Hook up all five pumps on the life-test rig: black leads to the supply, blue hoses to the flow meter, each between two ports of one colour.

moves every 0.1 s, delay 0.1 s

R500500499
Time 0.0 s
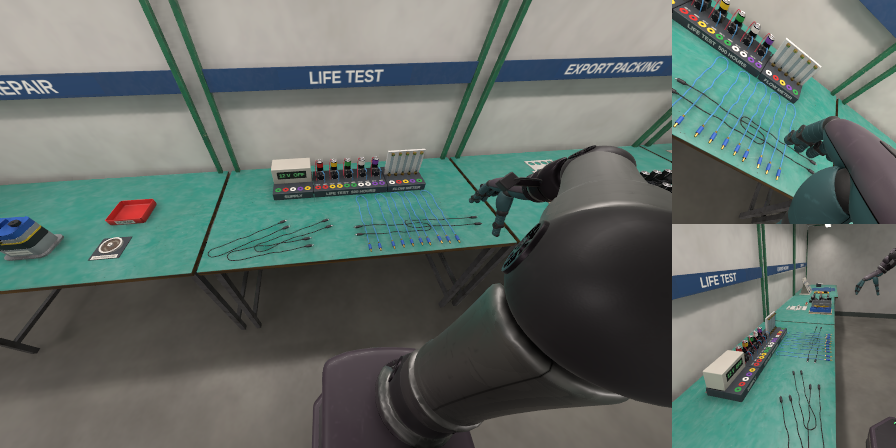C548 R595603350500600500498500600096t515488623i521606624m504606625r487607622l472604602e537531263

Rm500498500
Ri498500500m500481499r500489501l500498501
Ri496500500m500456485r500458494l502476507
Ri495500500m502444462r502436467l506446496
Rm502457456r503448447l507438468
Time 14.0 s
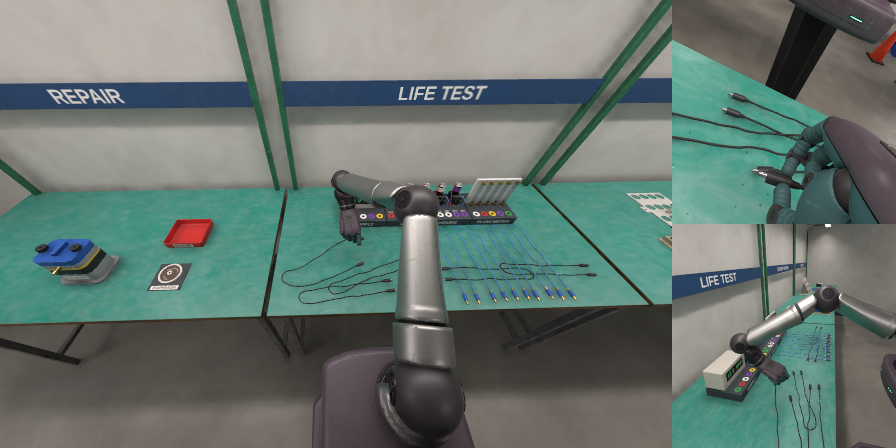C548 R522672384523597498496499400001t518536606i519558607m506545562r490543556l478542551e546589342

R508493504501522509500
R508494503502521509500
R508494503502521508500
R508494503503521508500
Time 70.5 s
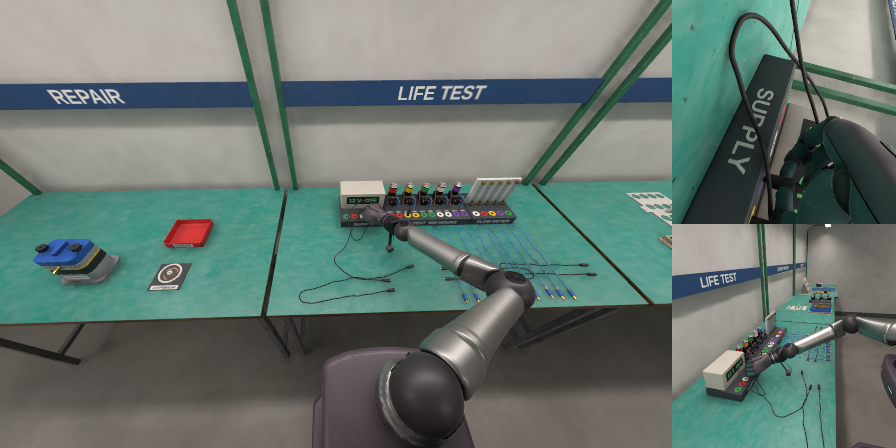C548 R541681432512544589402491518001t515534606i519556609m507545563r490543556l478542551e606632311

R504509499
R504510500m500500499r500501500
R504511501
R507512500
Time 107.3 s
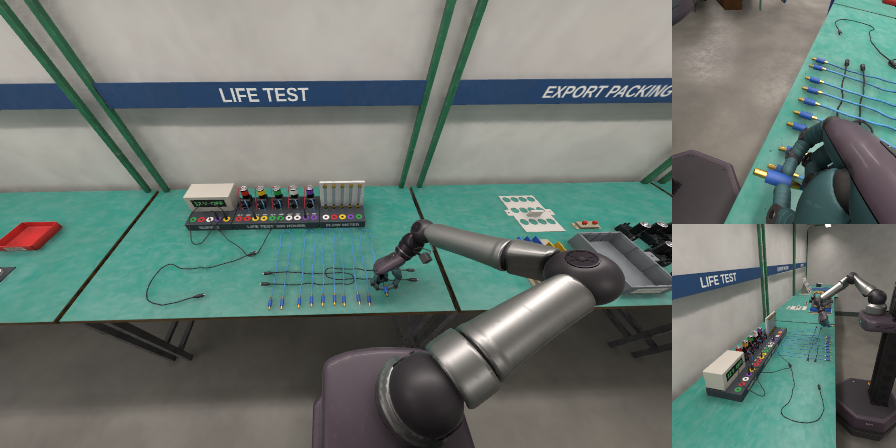C548 R540679335502589454400501498001t518535606i519558607m507545562r490543556l478542551e609592299

hold
R499499500502500500500
R495492506508500501500
R490484514515500501500
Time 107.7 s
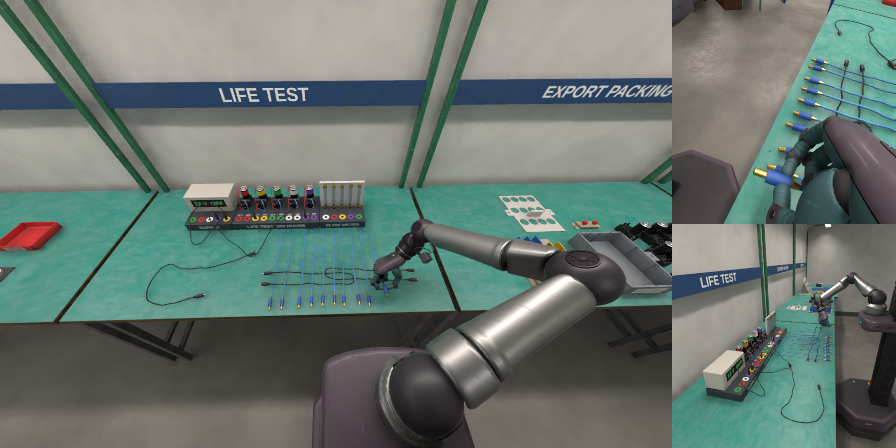C548 R540679336501590455400501498001t519535606i519557607m507545563r490543556l478542551e609592298

R484479521520501501500
R480479524522501501500
R477482527522501502500
R475484530522501502500t501510495i502490495
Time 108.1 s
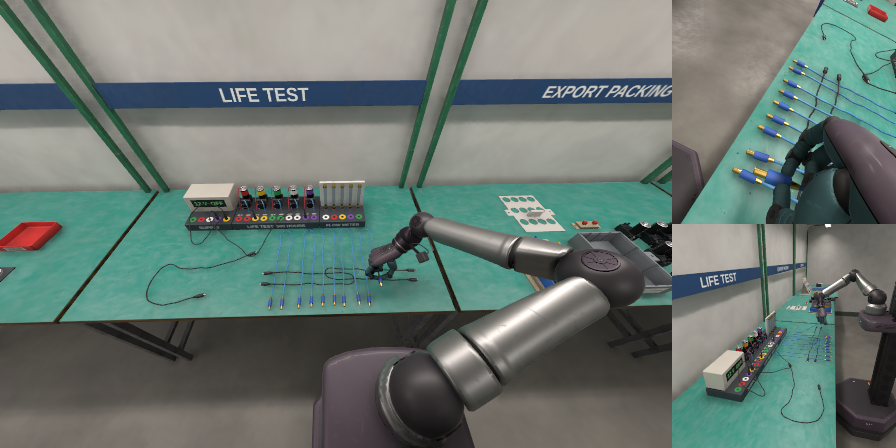C548 R535673344500597477400500499001t519535606i519557607m507545563r490543556l478542551e609587295

R473486532522501502500t501513493i502488493
R471488534522501502500t501515492i502486492
R469491536522501502500t501517490i501484489e493499513
R468493538522501502500t502519489i502483488e491500517
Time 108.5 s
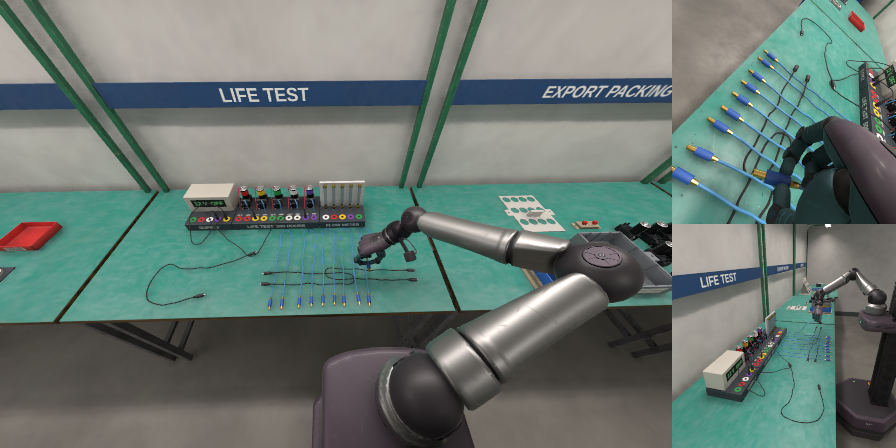C548 R525668357498600503400498500001t518535606i520557607m507545563r490543556l478542551e607584297

R467494540523501502500t503520487i503481487e487499521
R467496541523501502500e484497523
R467498543523501501500e481497526
R468499544523501501500e477496528
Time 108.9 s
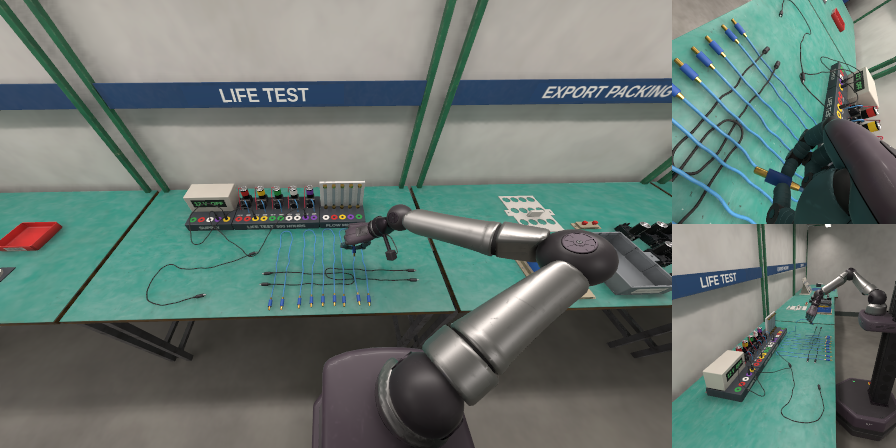C548 R514667372497596529400497500000t519536606i519557607m507545563r490543556l478542551e603584303

R468501545523500502500e473495530
R469502546522501502500e468493531
R470504547522501502500
R472506548523501501500
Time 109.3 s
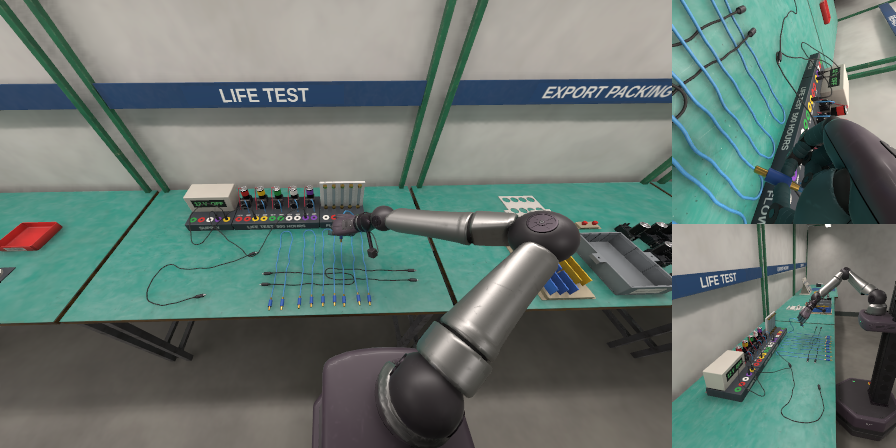C548 R503667390496584553400495500000t519536606i519557608m507545563r490543556l478542551e594582314

R474507548523501501500
R476508548523501501500
R479509548523501502500
R482510549523501501500e460515530
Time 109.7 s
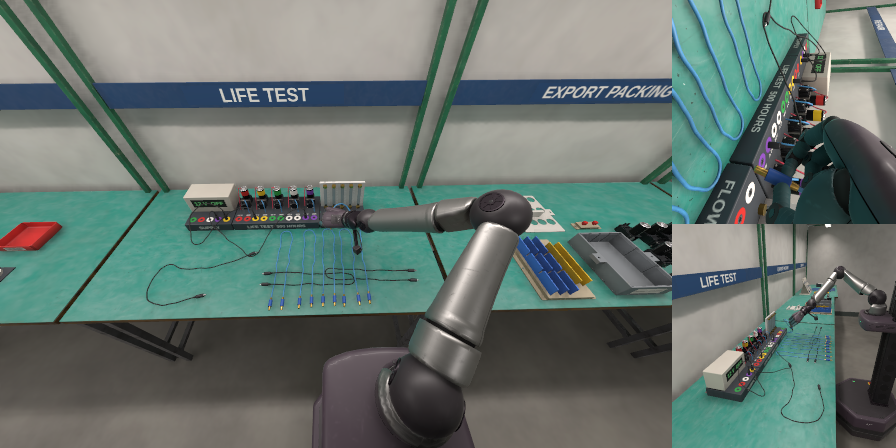C548 R494669408496567574400494499000t519536606i519557608m507545563r490543556l478542551e579579325

R487512548522501501500e469527528
R491513546521501501500e477534525
R495512539515501501500e485533519
R497509531e492527513
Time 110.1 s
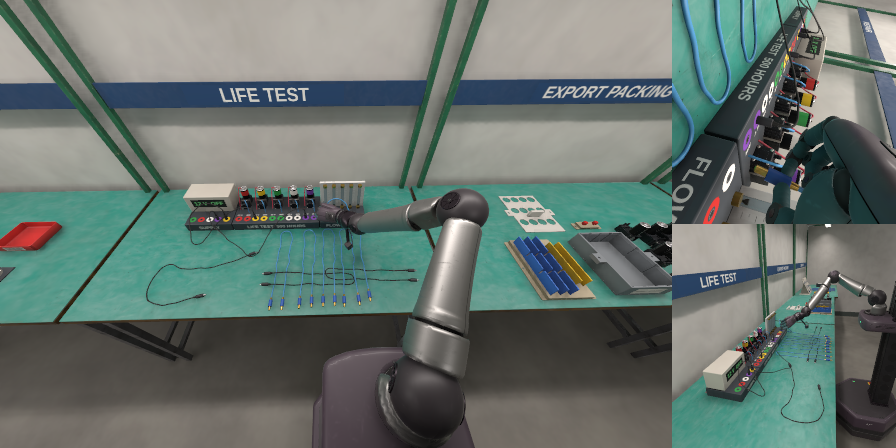C548 R489672425495546588400493498000t519536606i519557608m507545563r490543556l478542551e567586335

R500505518e496518508
R500502508t501516491i503484489m500500499e498509504
Rt500511494i502488492m500501499r500501499l500501499e500504501
Rt500508496i501491494
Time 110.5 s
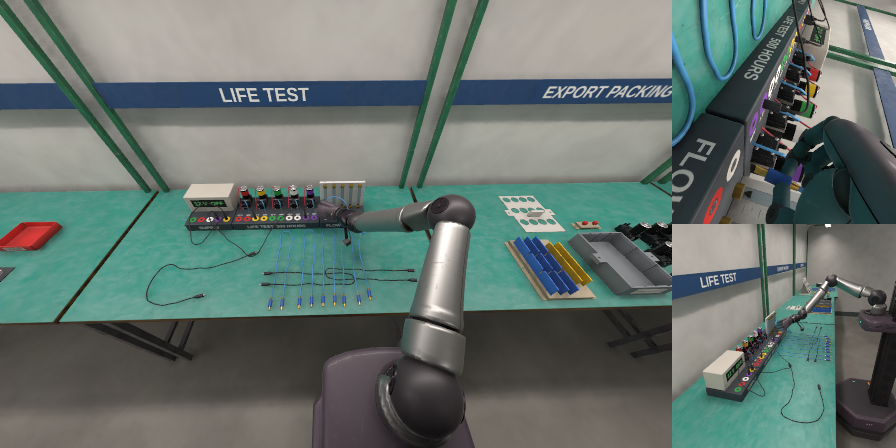C548 R489674432496542590400493499000t519536606i519557608m507545562r490543556l478542551e565593338

hold
R501499499501500500500r500499500l500499501
hold
hold
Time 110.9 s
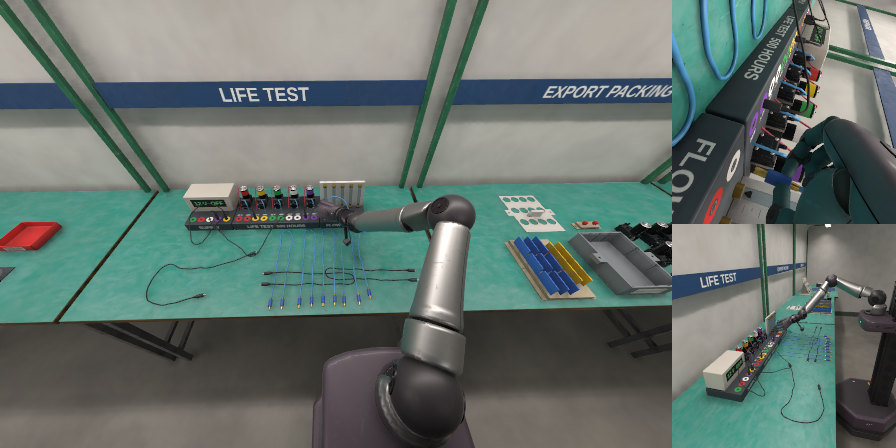C548 R489674432496542591400493499001t519535606i518557607m507546562r490544555l478542550e565593338

R501505497503500499500
R502510495505500499500
R502513495507500499500
R502510497506500499500
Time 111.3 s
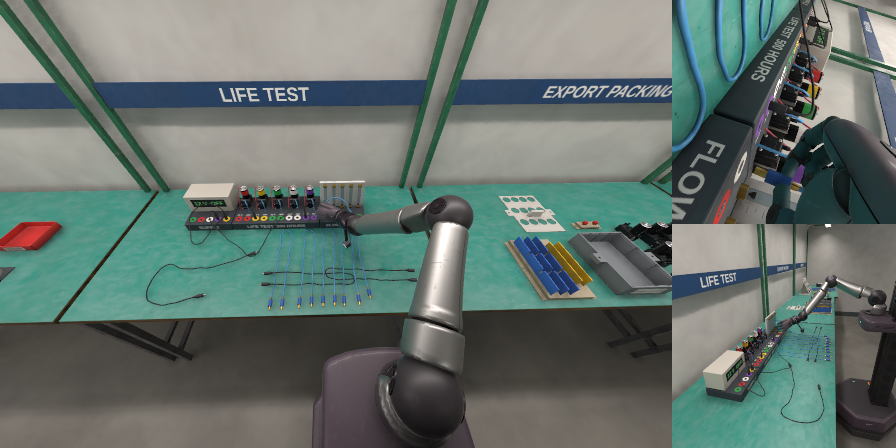C548 R489676431496539592400494498001t519535606i518557607m507546562r490543555l477542551e564594339

R501507498504500500500
R501505499502500500500
R500504499
R500503499
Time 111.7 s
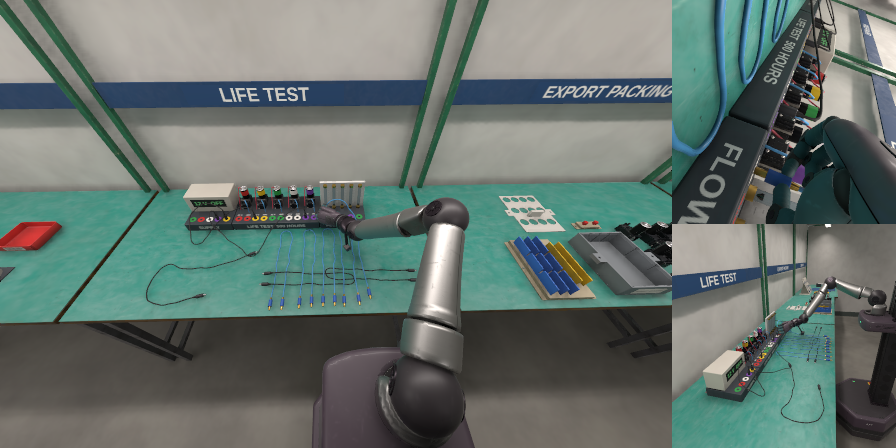C548 R489679431496534594400494498001t519535606i518557607m507546562r490543555l477542551e564597340

R500503499
R500503499
Rt501510496i502490494m500499501l501500500
Rt502512494i503488492
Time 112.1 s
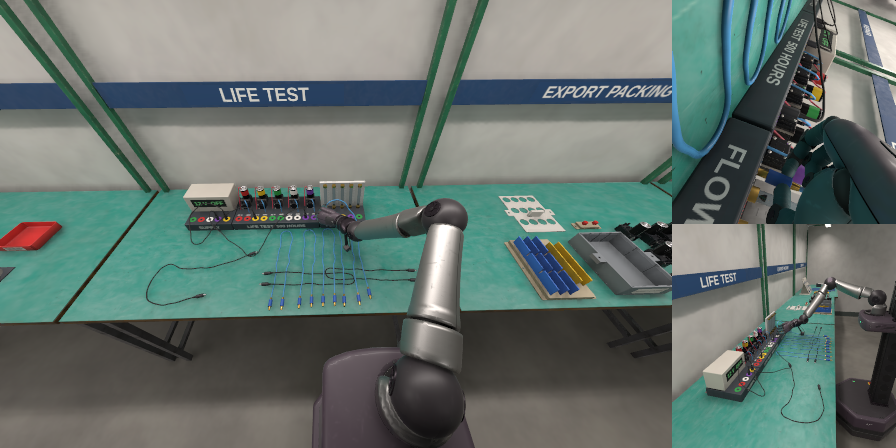C548 R489679431496534594400494498001t518535606i518557607m507546562r490543555l477542551e563598340

Rt502514493i503486491
Rt503516491i504484489
Rt503518490i504483488
R500502499t503523486i505479484
R501505499t504525483i506477481
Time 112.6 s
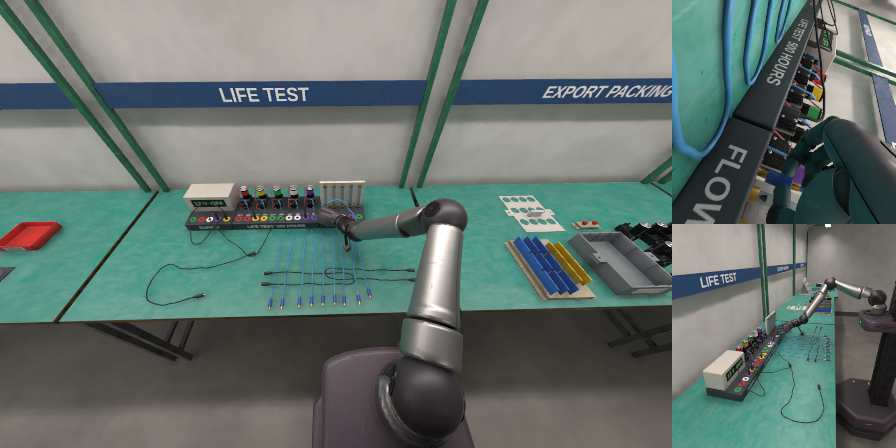C548 R489679431496534594400494498000t518535606i519557607m507545563r490543555l478542551e563598340

R501508499t504526482i506476480
R503511498
R503512499i506475480
R504513499
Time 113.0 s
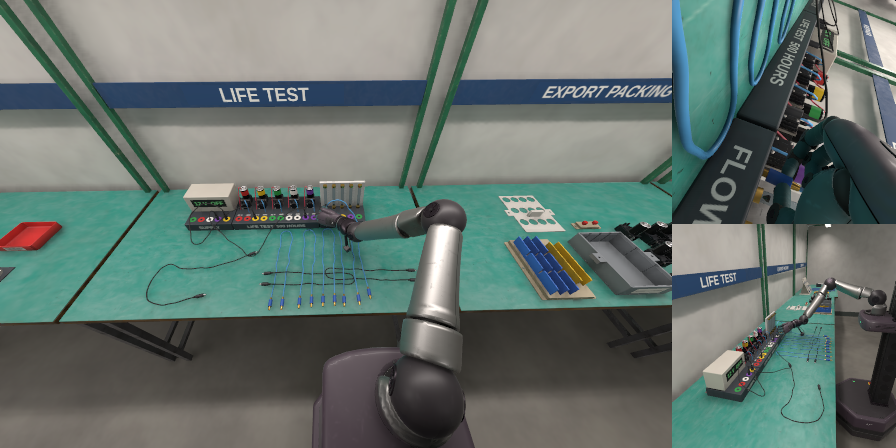C548 R489681431496534594400494498000t518536606i518557607m507545563r490543555l478542551e563599341

R505514501
R508514499
R510515496
R508515493
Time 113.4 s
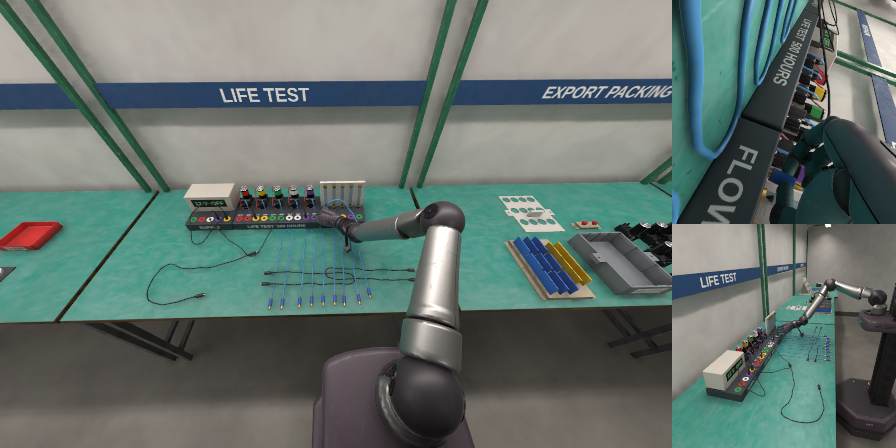C548 R490682432496533594400493498000t516538605i518558608m507545563r490543555l478542551e564601342

R504515492
R501514495
R499513498e498510503
R502512501e501511502
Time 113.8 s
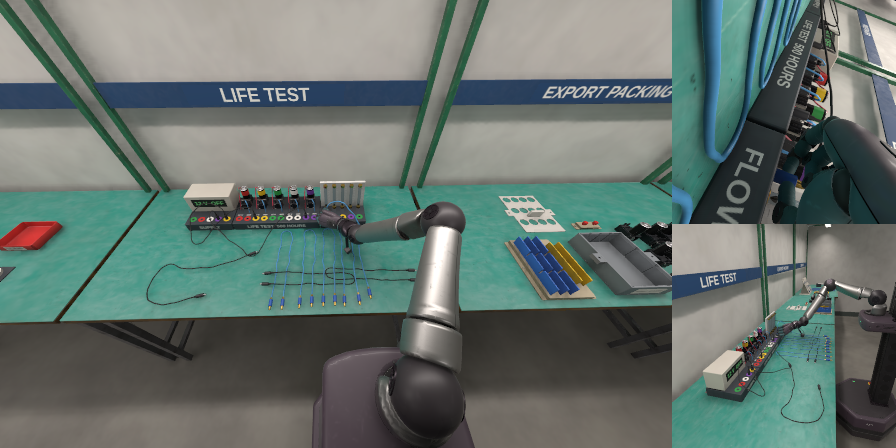C548 R490683431496533594400493498000t515539605i518560608m507545563r490543555l478542551e564601341

R506512503
R510512501
R511510498
R505505496
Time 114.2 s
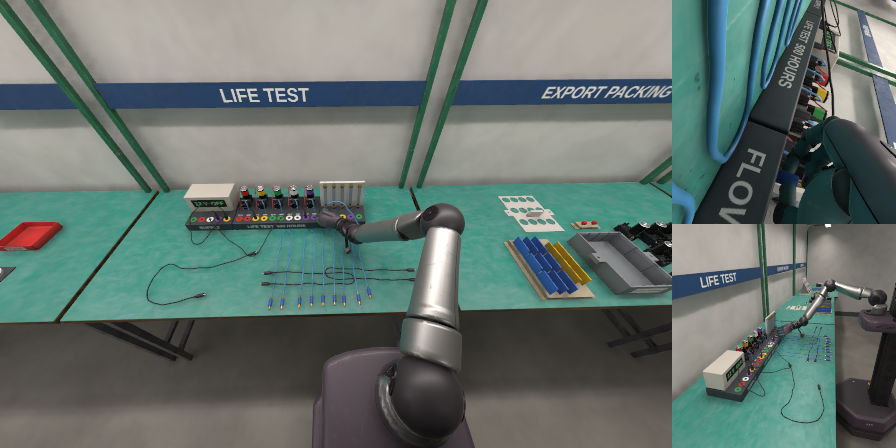C548 R490683432496533594400493498000t514540605i518560608m507545563r490543555l478542551e564602342

R499500495t505517488i505478486
R497499495t502506496i502491496
R498499496t500499499i500501500
Rt500497499i500503500
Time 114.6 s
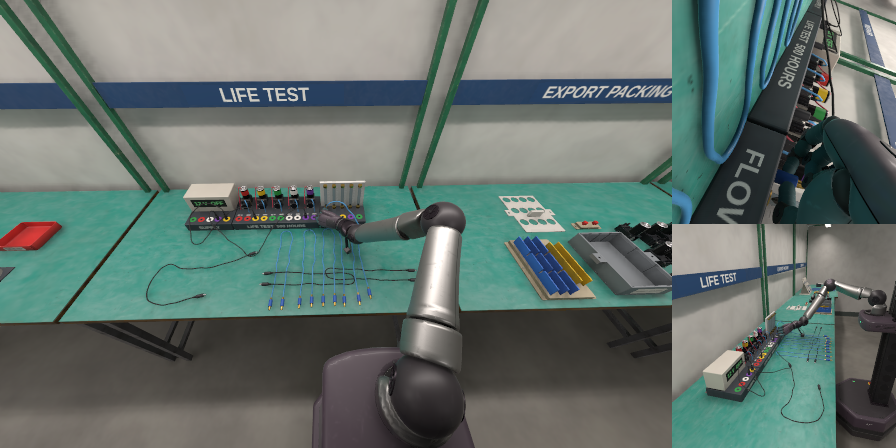C548 R490683431496534594400494498000t515539605i518560608m507545563r490543555l478542551e564601341

Rt499496500i499505500
Rt501491501i499506499m500499505r500498504l500499504
Rt502492502i499503500m500499506r500499504l500499503
Ri500501500m500500506r500498507l501498506
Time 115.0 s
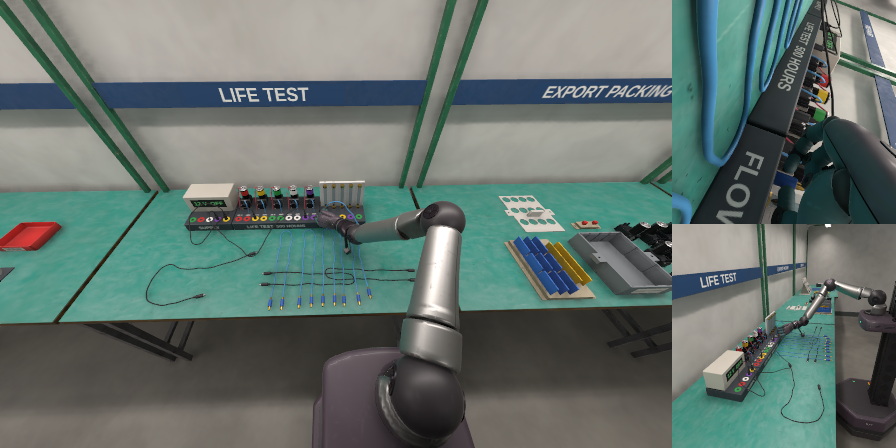C548 R489683430496535594400494498006t514534605i518565608m507544564r490542556l478541551e564600341

R500498499t502498501i500499500m500500506r500499504l500500503
Rm500500506r500500502l500500503
R499496499r500500502l500500502
R498492499
